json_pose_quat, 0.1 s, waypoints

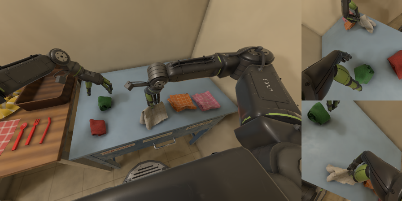R 395 -100 926, -33 -1 -94, 94 1 -33, 0, tips 11 38 124, 22 48 125, 7 51 126, -13 47 122, -28 49 110. L 546 152 937, -1 10 -100, 0 100 10, 96, tips 15 9 124, 21 -102 125, 4 -102 125, -13 -103 121, -28 -102 104. Base. Head -15 52. Camera 96 -19 1369, 59 -16 -79, -26 -97 0
{"right": {"position": [0.395, -0.100, 0.926], "rotation": [0.118, -0.692, -0.701, 0.121], "gripper": 0.000, "thumb": [0.011, 0.038, 0.124], "index": [0.022, 0.048, 0.125], "middle": [0.007, 0.051, 0.126], "ring": [-0.013, 0.047, 0.122], "little": [-0.028, 0.049, 0.110]}, "left": {"position": [0.546, 0.152, 0.937], "rotation": [0.006, 0.000, -0.999, -0.048], "gripper": 0.096, "thumb": [0.015, 0.009, 0.124], "index": [0.021, -0.102, 0.125], "middle": [0.004, -0.102, 0.125], "ring": [-0.013, -0.103, 0.121], "little": [-0.028, -0.102, 0.104]}, "base": [0.000, 0.000, 0.000], "head": [-0.263, 0.909]}

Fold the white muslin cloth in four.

{"right": {"position": [0.436, -0.100, 0.896], "rotation": [0.126, -0.691, -0.700, 0.128], "thumb": [0.021, 0.079, 0.099], "index": [0.018, 0.025, 0.112], "middle": [0.005, 0.038, 0.118], "ring": [-0.013, 0.048, 0.122], "little": [-0.027, 0.049, 0.109]}, "left": {"position": [0.545, 0.152, 0.938], "gripper": 0.095, "thumb": [0.015, 0.007, 0.124], "little": [-0.029, -0.101, 0.104]}, "head": [-0.280, 0.909]}
